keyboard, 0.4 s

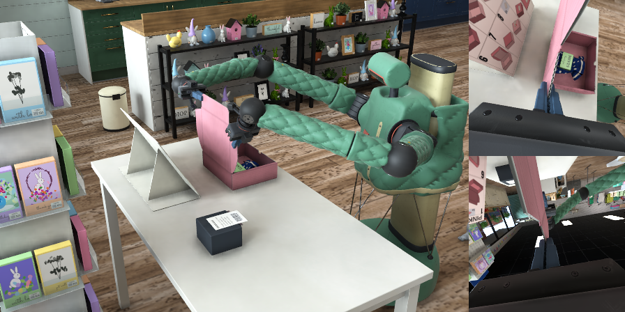R -144 644 1939, 48 0 -88, 87 5 48, 2. L -13 744 1696, -28 81 52, 88 0 48, 2. Base. Camera 954, -1 42 91, 100 2 0

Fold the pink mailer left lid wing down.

R> d16 f6 w8 k13 j24 x1 L> x2
